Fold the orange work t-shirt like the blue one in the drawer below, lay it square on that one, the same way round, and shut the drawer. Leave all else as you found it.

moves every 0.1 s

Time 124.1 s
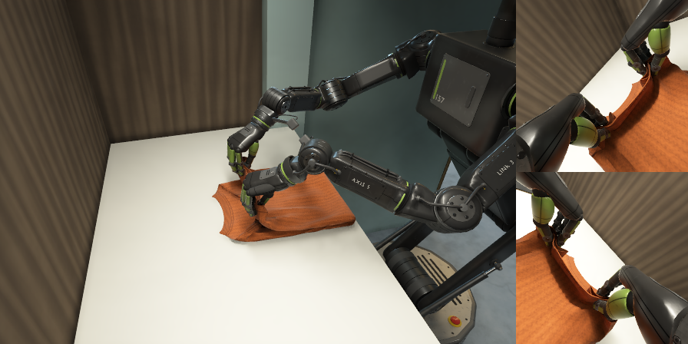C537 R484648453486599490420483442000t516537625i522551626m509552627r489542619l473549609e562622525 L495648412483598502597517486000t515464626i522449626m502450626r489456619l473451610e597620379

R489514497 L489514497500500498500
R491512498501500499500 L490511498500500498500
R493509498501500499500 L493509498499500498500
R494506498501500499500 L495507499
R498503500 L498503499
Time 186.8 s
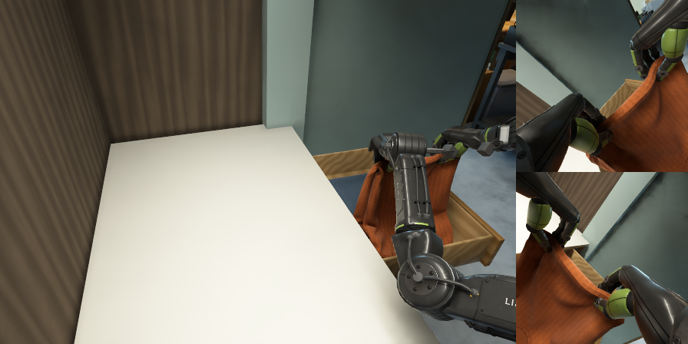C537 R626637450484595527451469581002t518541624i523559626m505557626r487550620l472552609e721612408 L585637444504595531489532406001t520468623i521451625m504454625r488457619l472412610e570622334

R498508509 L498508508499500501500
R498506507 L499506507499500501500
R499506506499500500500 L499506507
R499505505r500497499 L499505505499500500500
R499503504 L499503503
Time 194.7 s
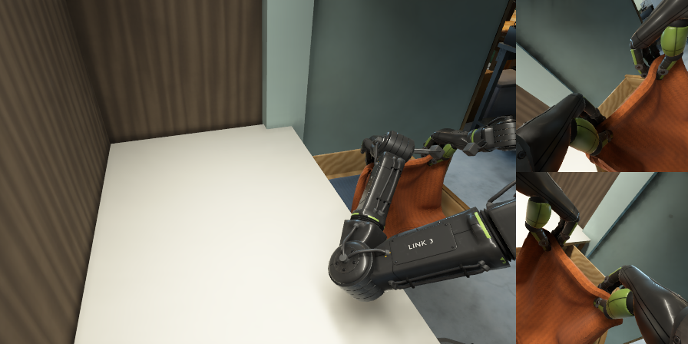C537 R624643456485596524451471582002t518541624i523559627m506557626r488547620l472552609e712622451 L583643450504596529488529405001t520468623i521451625m504454625r488457619l472412610e545633351

R502498495 L502499495 B504499500
R501499496 L501498496 B503500500
L501498497 B502500500
R501499498
hold
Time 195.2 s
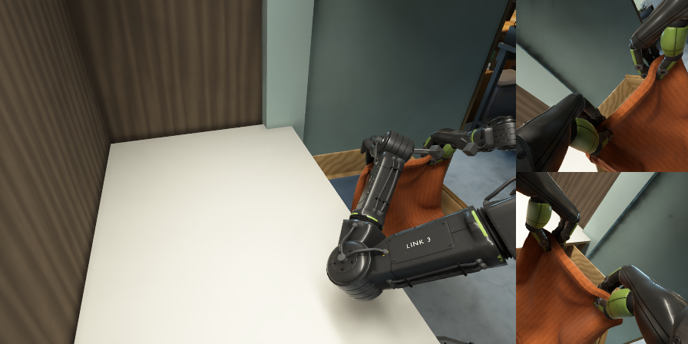C537 R624643456485596525451471582002t518541624i523559627m506557626r488547620l472552609e711623452 L583642449504596529488529405001t520468623i521451625m504454625r488457619l472412610e544633351

L501499499
hold
hold
hold
R500499503 L501499503
R500500507 L500500507
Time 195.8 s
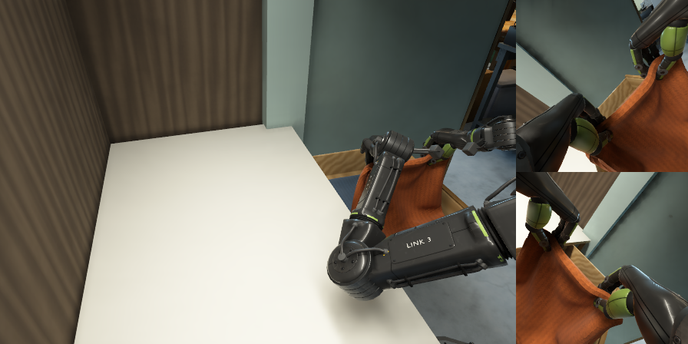C537 R624643457485596525451471582002t518541624i523559627m506557626r488547620l472552609e711623452 L583643450504596529488529405001t520468623i521451625m504454625r488457619l472412610e544633351

R500501511 L500500511499500500500
R500501514499500500500 L500501514
R500502516 L500503516499500501500
R499504518499500499500 L499503518499500501500
R499505519 L498504518498500500500
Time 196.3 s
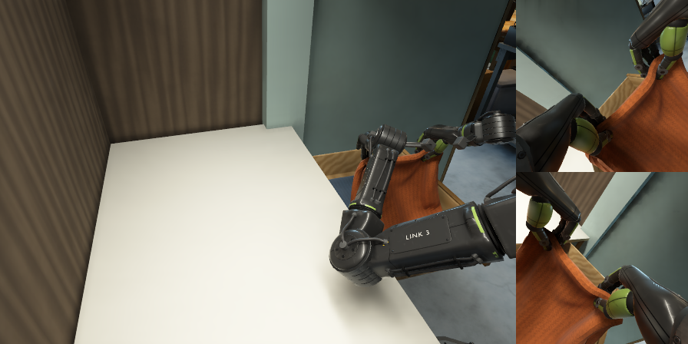C537 R623645466487596523450474583002t518541624i523559627m506557626r488547620l472552609e714621453 L582645459503596527488527404001t520468623i521451625m504454625r488457619l472412610e547633359

R498505519499500500500 L498506518
R498507517499500500500 L498507518499500501500
R498508516 L497508517499500501500
R497510516499500499500e500498501 L497510515
R497512515e499498501 L497512515499500500500
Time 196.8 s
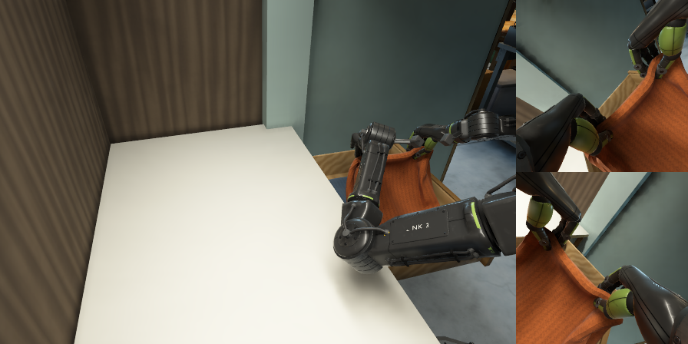C537 R621650476488597521450476583002t518541624i523559627m506557626r488547620l472552609e715621453 L580650469503597524488524404001t520468623i521451625m504454625r488457619l472412610e550633366

R497513515 L497513515
R497515514499500500500 L497514514499499501500
R497516513499500499500 L498516513
R498516513 L497516513499500500500
R498517513499500500500 L497516513499500500500
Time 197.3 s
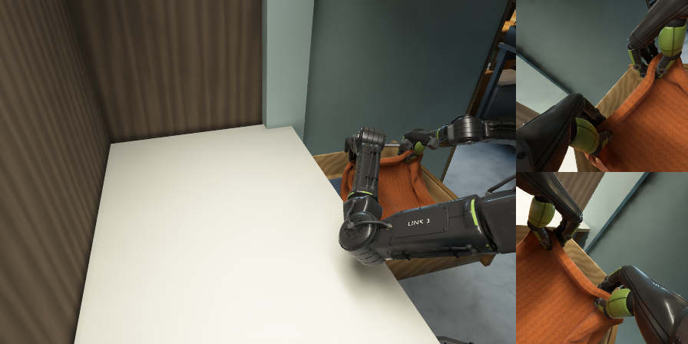C537 R619659484489598519450478584002t518541624i523559626m506557626r488547620l472552609e714622452 L578660477503598521488522403001t520468623i521451625m504454625r488457619l472412610e554634372

R497516514499500500500 L497516514
R497515514 L498516514499500501500
R497515513499500499500 L497515513
R498515513 L498514513499500500500
R498514513 L497514513
